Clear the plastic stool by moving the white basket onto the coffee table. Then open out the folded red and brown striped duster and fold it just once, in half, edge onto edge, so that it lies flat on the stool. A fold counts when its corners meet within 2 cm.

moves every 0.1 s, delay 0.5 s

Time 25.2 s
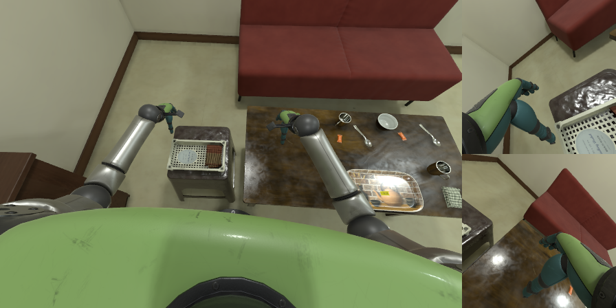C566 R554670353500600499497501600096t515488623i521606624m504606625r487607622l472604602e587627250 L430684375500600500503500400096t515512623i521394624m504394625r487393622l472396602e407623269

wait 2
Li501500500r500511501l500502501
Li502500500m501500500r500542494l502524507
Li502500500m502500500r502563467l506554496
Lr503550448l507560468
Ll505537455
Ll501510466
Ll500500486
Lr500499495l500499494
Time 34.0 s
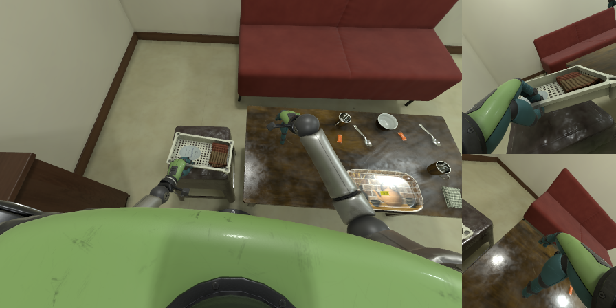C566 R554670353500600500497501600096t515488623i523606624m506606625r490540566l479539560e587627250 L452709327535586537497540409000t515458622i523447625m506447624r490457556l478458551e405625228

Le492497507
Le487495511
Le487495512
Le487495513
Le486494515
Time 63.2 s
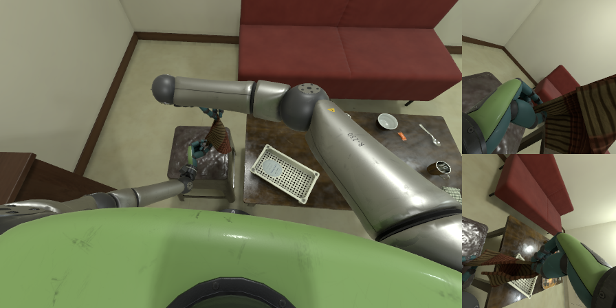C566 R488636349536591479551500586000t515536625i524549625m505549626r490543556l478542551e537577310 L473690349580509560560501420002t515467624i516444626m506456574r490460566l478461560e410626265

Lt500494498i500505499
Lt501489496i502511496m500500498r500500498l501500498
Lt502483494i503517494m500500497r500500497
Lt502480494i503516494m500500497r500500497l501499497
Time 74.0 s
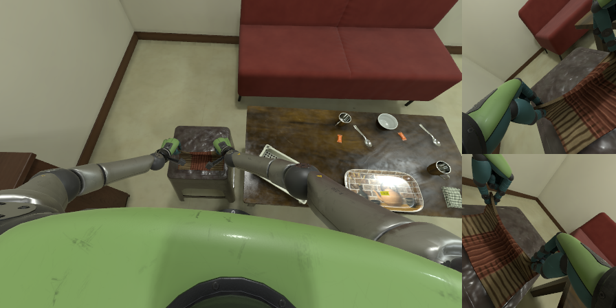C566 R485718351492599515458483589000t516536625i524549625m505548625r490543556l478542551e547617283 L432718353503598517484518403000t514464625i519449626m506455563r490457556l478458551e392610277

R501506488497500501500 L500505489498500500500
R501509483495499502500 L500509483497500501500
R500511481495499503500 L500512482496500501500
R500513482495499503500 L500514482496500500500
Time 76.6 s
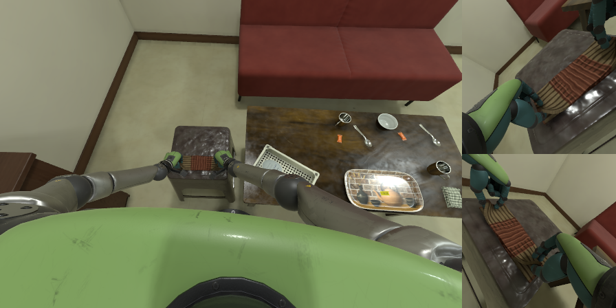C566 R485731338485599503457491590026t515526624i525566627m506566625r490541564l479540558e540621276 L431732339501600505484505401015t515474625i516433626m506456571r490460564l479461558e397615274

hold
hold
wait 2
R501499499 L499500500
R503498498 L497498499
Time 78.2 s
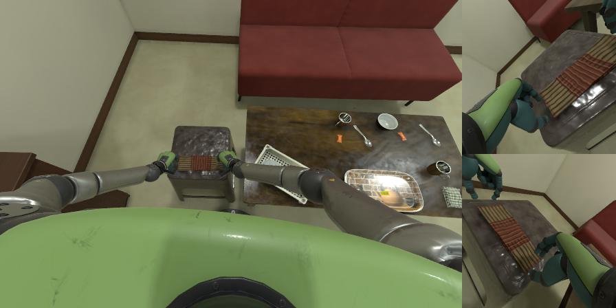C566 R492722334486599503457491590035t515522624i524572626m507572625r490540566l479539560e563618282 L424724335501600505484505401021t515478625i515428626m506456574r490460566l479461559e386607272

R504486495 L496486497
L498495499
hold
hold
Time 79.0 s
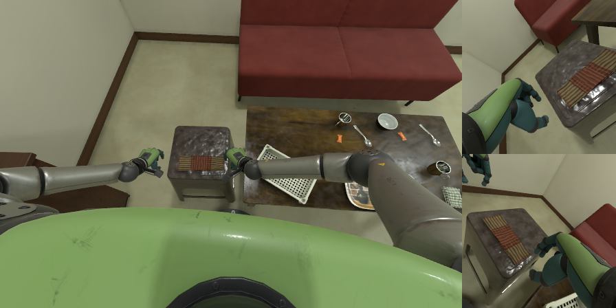C566 R500701327486599503457491590035t515522624i524572626m507572625r490540566l479539560e585606288 L416702329501600505484505401021t515478625i515428626m506456574r490460566l479461559e370588269

hold
hold
hold
hold
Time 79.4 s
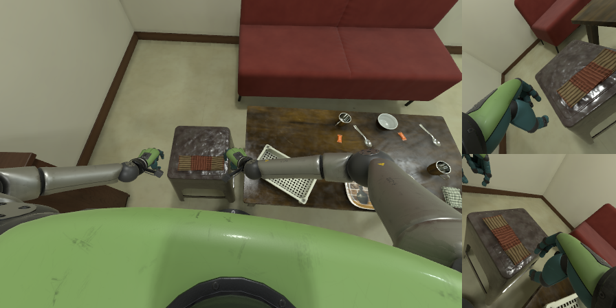C566 R500701327485599503457491590035t515522624i524572626m507572625r490540566l479539560e585606288 L416702329501600505484505401021t515478625i515428626m506456574r490460566l479461559e370588269

hold
hold
hold
hold
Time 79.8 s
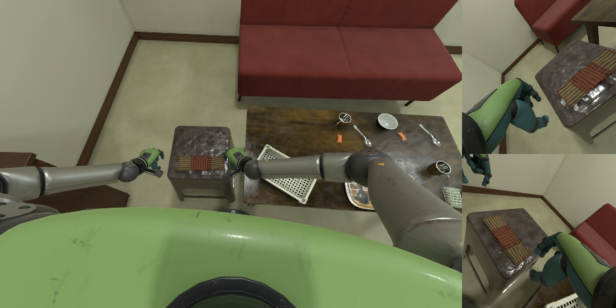C566 R500701327485599503457491590035t515522624i524572626m507572625r490540566l479539560e585606288 L416702329501600505484505401021t515478625i515428626m506456574r490460566l479461559e370588269

done
